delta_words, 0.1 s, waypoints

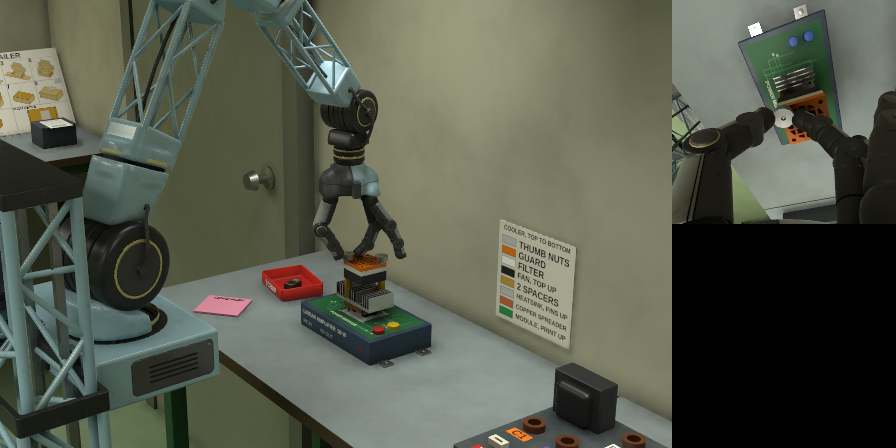R 22 713 1987, 0 100 0, 97 0 23, 18, tips 0 -22 175, 30 108 171, 0 19 178, -30 96 176. Camera 896, 0 32 95, 100 0 0

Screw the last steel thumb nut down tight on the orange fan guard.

R up 1 away 1 cw 23 close 14t500518493i500501500m500470486r500500500
